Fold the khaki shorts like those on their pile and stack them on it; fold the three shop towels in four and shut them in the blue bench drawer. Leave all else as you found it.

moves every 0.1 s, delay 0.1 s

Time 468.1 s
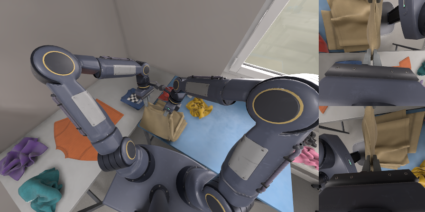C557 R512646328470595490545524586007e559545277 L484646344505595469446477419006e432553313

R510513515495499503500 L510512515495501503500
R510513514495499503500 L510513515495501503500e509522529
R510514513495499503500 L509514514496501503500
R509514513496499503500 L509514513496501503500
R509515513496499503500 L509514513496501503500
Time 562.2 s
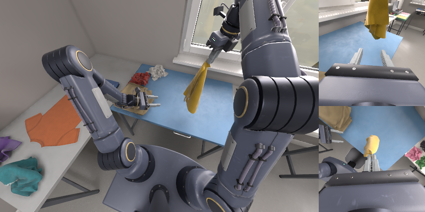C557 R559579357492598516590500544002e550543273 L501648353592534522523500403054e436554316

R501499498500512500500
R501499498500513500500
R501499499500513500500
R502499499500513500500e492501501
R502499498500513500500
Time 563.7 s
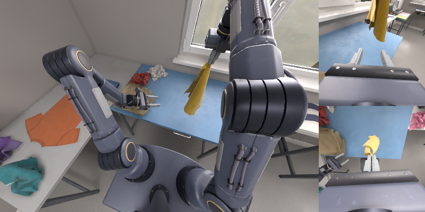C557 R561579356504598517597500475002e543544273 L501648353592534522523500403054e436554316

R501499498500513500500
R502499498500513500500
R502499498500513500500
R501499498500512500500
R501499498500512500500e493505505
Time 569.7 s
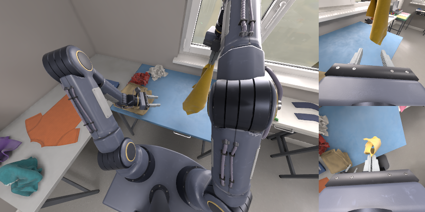C557 R562579356511599513578500438002e538547276 L501648353592534522523500403054e436554316

hold
hold
hold
hold
hold
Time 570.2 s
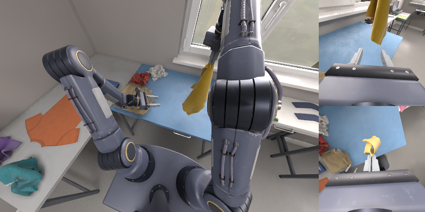C557 R562579356511599513578500438002e538547276 L501648353592534522523500403054e436554316

hold
hold
hold
hold
hold
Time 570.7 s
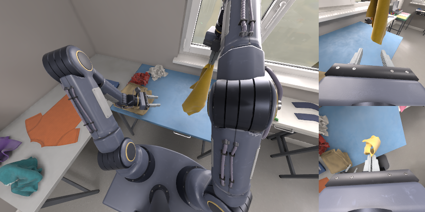C557 R562579356511599513578500438002e538547276 L501648353592534522523500403054e436554316

hold
hold
hold
hold
hold
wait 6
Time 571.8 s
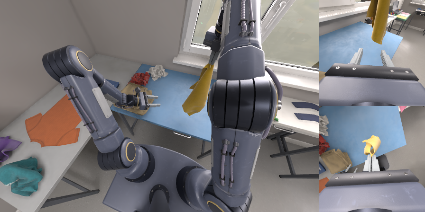C557 R562579356511599513578500438002e538547276 L501648353592534522523500403054e436554316

hold
hold
hold
hold
hold
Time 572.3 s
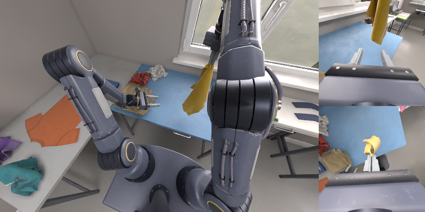C557 R562579356511599513578500438002e538547276 L501648353592534522523500403054e436554316

hold
hold
hold
hold
hold
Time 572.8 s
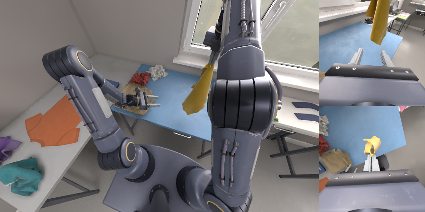C557 R562579356511599513578500438002e538547276 L501648353592534522523500403054e436554316

hold
hold
hold
hold
hold
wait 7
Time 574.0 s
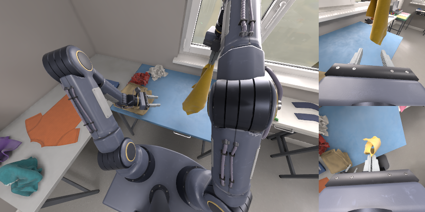C557 R562579356511599513578500438002e538547276 L501648353592534522523500403054e436554316

hold
hold
hold
hold
hold
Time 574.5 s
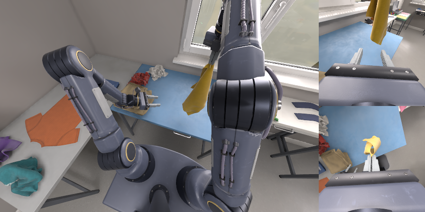C557 R562579356511599513578500438002e538547276 L501648353592534522523500403054e436554316

hold
hold
hold
hold
hold
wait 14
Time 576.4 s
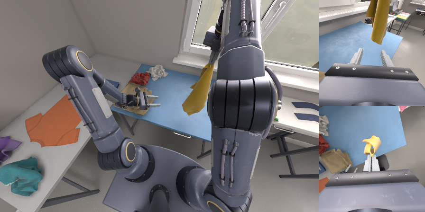C557 R562579356511599513578500438002e538547276 L501648353592534522523500403054e436554316

hold
hold
hold
hold
hold
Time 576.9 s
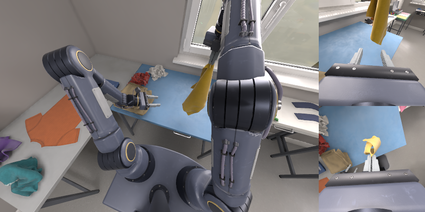C557 R562579356511599513578500438002e538547276 L501648353592534522523500403054e436554316

hold
hold
hold
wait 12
R501499499501496500500 L502500499
R501499499501491500500 L503502500500501500500
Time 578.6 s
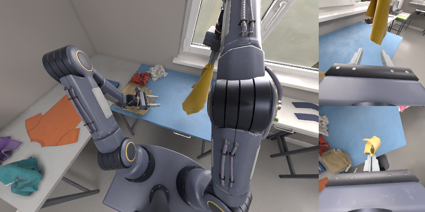C557 R562579356511599514579500439002e539546275 L501648353592534522523500403054e436554316

R501500498500489500500 L504502500
R501500498500490500500 L503502500
R501499498500490500500 L503502500
R500499498500490500500 L503502501500501500500
R501500499500491500500 L504502501
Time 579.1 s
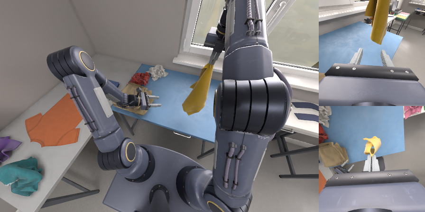C557 R562579356508599515590500456002e540545274 L503650354592534520522500402054e437556318

R501500499500491500500 L503502500
R501499498500491500500 L503502500501501499500
R500499498500490500500 L503501500
R500500498500491500500 L503501500
R501500498501492500500 L503502500
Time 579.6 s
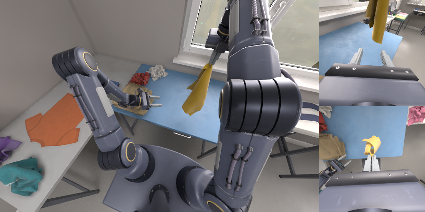C557 R561579356505599516596500472002e542544273 L504651354593533519520500402054e437558321

R501500498501492500500 L503502500500501500500
R500500499500491500500 L503501500
R500500499500492500500 L503501500
R501499498500493500500 L503501500
R501499498500493500500 L502501500
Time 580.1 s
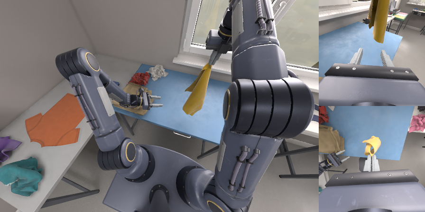C557 R561579356503598517599500485002e544543272 L505652355593533518519500402054e437559322

R501500498500492501500 L502501500500501499500
R501501499500492501500 L503501500
R501501499500493500500 L503501499
R500500498500494500500 L502501499
R500500498500494500500 L502501499
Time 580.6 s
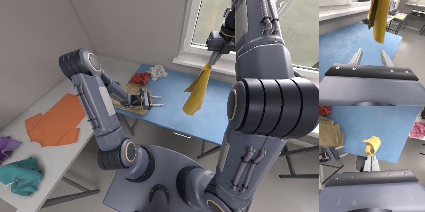C557 R561580356500599517600500499002e546543272 L507653355593532518519500402054e438560324

R500500498500494500500 L502501500500501500500
R501500499500494500500 L502501500
R501501499501494500500 L502501500
R501501498501494500500e499501501 L502501500
R500500498500495500500 L502500499
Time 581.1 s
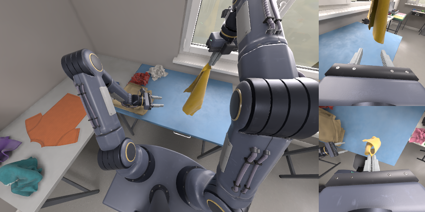C557 R561581356498598517600500510002e547543271 L507654356593532517518499402054e438561325

R500500498500495500500 L502500499
R501501498500495500500 L502500500
R501501498500496500500 L502501500500501500500
R501501499500496500500
R500501499500496500500 L501500499
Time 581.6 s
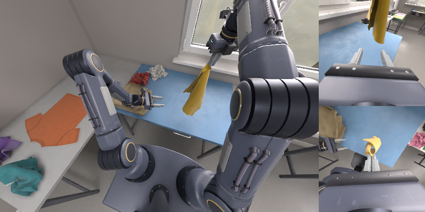C557 R561581356497599517598500519002e547543272 L508655356594532516517499401054e439562326

R500501498500497500500 L501500499
R500501498500497500500 L502500499
R501501498500497500500 L502500499501500499500
R501501498500497500500 L501500499
R500501498500497500500
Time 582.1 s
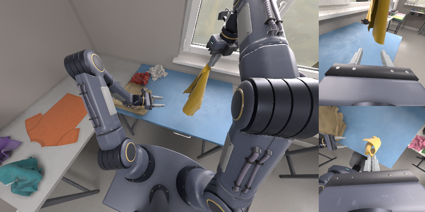C557 R561582356496599516597500524002e548542271 L509655356594531516517500401054e439563326

R500502498 L501500499
R501502499501498500500
R501501499
R500501498500499500500
R500502498500499500500 L501500499500501500500
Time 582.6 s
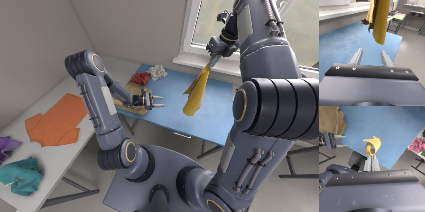C557 R561583356496598517596500527002e548542271 L509655357594531516517500401054e439563327

R501502499
R501502499
R501504498
R500506498
R500508498
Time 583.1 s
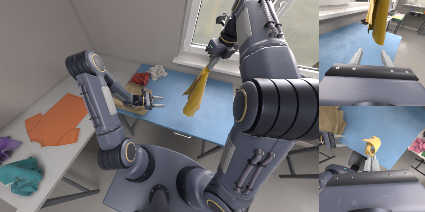C557 R561585356495598517596500528002e548542270 L509655357594531515516500401054e439563327

R500511498
R501513499
R501515499
R501515498
R500514498
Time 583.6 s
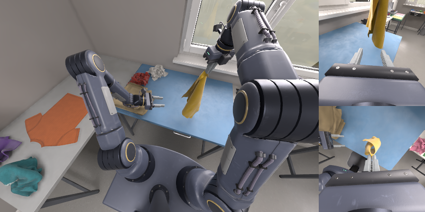C557 R562593356495599517596500528002e547542269 L509655357594531515516500401054e439563327

R500508498
hold
hold
hold
hold
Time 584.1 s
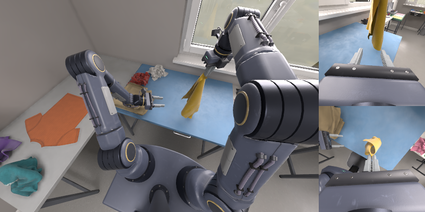C557 R561595356496598517596500528002e547541269 L509655357594531515516500401054e439563327

hold
hold
hold
hold
hold
hold
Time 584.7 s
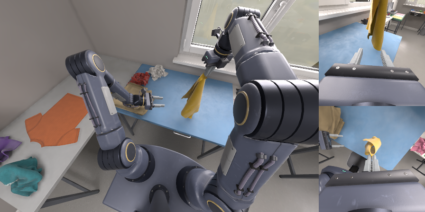C557 R561595356495598517596500528002e547541269 L509655357594531515516500401054e439563327

hold
hold
hold
hold
hold
hold
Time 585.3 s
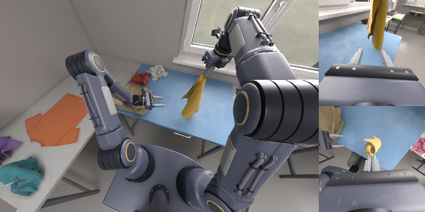C557 R561595356495598517596500528002e547541269 L509655357594531515516500401054e439563327

hold
hold
L511497502500501499497
L522495506500502498500
L527494507501503498500
L526495506501502498500
